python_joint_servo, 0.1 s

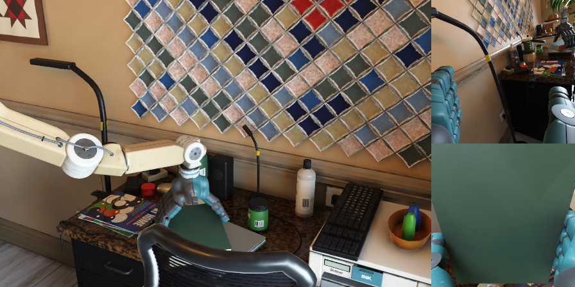R joints 32 50 40 -133 83 24, 510 -649 876, 5 4 -100, -62 78 0, 156, tips 0 -111 171, 43 106 176, 14 106 176, -14 106 176, -43 106 176. L joints 18 39 51 128 -77 -25, 586 354 995, 51 -85 -7, -85 -49 -21, 156, tips 0 97 180, 43 -93 183, 14 -93 183, -14 -93 183, -43 -93 183. Torso joints 621. Camera -656 -1390 1716, 81 45 -38, 48 -88 -1
right.servo_j([0.550, 0.864, 0.695, -2.320, 1.448, 0.419])
right.gripper.move(0.156)
right.move_thumb(0.000, -0.111, 0.171)
right.move_index(0.043, 0.106, 0.176)
right.move_middle(0.014, 0.106, 0.176)
right.move_ring(-0.014, 0.106, 0.176)
right.move_little(-0.043, 0.106, 0.176)
left.servo_j([0.312, 0.688, 0.894, 2.240, -1.352, -0.439])
left.gripper.move(0.156)
left.move_thumb(0.000, 0.097, 0.180)
left.move_index(0.043, -0.093, 0.183)
left.move_middle(0.014, -0.093, 0.183)
left.move_ring(-0.014, -0.093, 0.183)
left.move_little(-0.043, -0.093, 0.183)
torso.move(0.621)

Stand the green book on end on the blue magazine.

right.servo_j([0.468, 0.883, 0.781, -2.235, 1.394, 0.635])
right.move_thumb(0.000, -0.096, 0.178)
right.move_index(0.043, 0.100, 0.179)
right.move_middle(0.014, 0.100, 0.179)
right.move_ring(-0.014, 0.100, 0.179)
right.move_little(-0.043, 0.100, 0.179)
left.servo_j([0.313, 0.688, 0.895, 2.239, -1.351, -0.438])
